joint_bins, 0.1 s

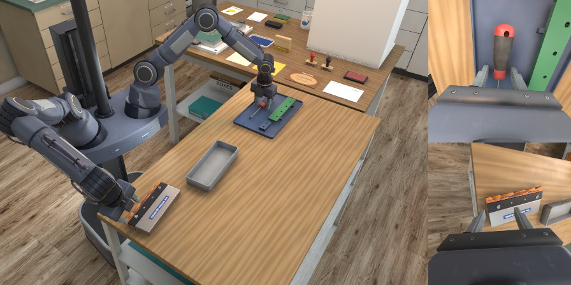R joints 30 45 34 73 -23 76 -12, 536 -253 81, -12 36 -93, -29 88 38, 65. L joints 32 34 -14 80 -12 52 -116, 416 561 18, -1 6 -100, 98 18 0, 49. Torso joints 508. Camera 1221 -571 996, -53 53 -66, 71 71 1

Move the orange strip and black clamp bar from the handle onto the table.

128 128 128 128 128 128 128 150 128 128 128 128 128 128 128 121 128
